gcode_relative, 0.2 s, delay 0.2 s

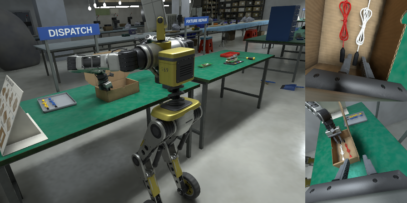R 577 -215 231, 12 76 -64, 99 -15 -1, 40. L 473 104 23, -1 -21 -98, -100 0 1, 27. Base. Camera -732 777 552, 68 -61 -40, -68 -73 -4

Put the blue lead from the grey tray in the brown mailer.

T2 G91 G1 X1.1 Y0.4 Z18.7
